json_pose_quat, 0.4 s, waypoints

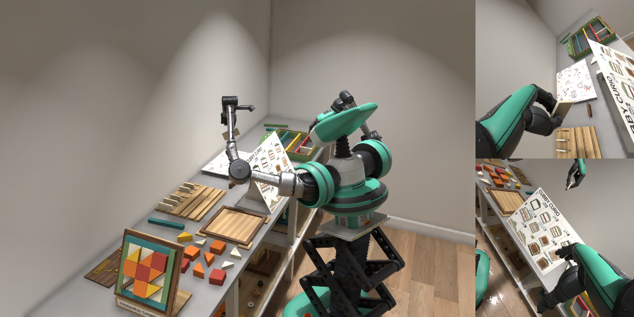R 365 -178 306, -1 0 -100, 61 79 -1, 96, tips 15 -12 123, 21 106 124, 4 106 125, -13 107 122, -28 104 102. L 573 264 359, 9 7 -99, -77 64 -3, 3, tips 16 -37 124, 23 -58 124, 7 -54 125, -10 -43 56, -22 -42 51. Base. Camera -908 1318 1089, 72 -54 -43, -60 -80 0
{"right": {"position": [0.365, -0.178, 0.306], "rotation": [0.004, -0.324, -0.946, 0.003], "gripper": 0.096, "thumb": [0.015, -0.012, 0.123], "index": [0.021, 0.106, 0.124], "middle": [0.004, 0.106, 0.125], "ring": [-0.013, 0.107, 0.122], "little": [-0.028, 0.104, 0.102]}, "left": {"position": [0.573, 0.264, 0.359], "rotation": [0.055, -0.426, 0.903, 0.011], "gripper": 0.003, "thumb": [0.016, -0.037, 0.124], "index": [0.023, -0.058, 0.124], "middle": [0.007, -0.054, 0.125], "ring": [-0.010, -0.043, 0.056], "little": [-0.022, -0.042, 0.051]}, "base": [0.000, 0.000, 0.000]}

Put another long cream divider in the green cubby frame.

{"right": {"position": [0.365, -0.178, 0.307]}, "left": {"position": [0.530, 0.237, 0.419], "rotation": [0.000, -0.461, 0.887, -0.002], "gripper": 0.000, "thumb": [0.014, -0.043, 0.122], "index": [0.023, -0.056, 0.124], "middle": [0.006, -0.050, 0.123], "ring": [-0.011, -0.042, 0.057]}}
